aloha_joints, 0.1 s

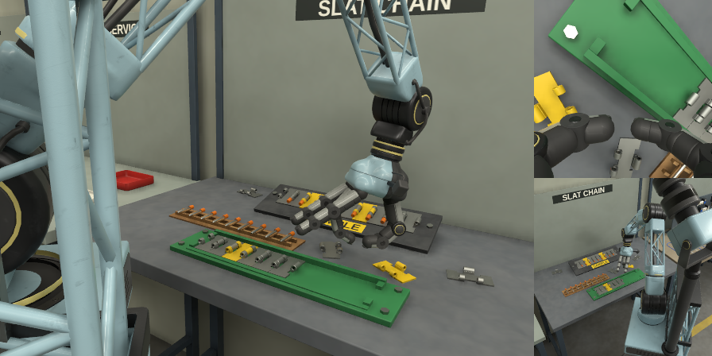R joints 80 36 19 105 -8 56 -142, 312 -527 64, -4 25 -97, 11 96 25, 16, tips 0 -21 158, 30 124 157, 0 18 160, -30 124 157. Torso joints 504. Camera -375 -205 394, 95 -19 -26, -19 -98 2
[1.402, 0.624, 0.325, 1.827, -0.137, 0.972, -2.484, 0.10, 0.000, -0.021, 0.158, 0.030, 0.124, 0.157, 0.000, 0.018, 0.160, -0.030, 0.124, 0.157, 0.504]

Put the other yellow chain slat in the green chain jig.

[1.385, 0.705, 0.339, 1.685, -0.276, 1.082, -2.682, 0.10, 0.000, -0.021, 0.158, 0.030, 0.124, 0.158, 0.000, 0.018, 0.160, -0.030, 0.124, 0.157, 0.504]
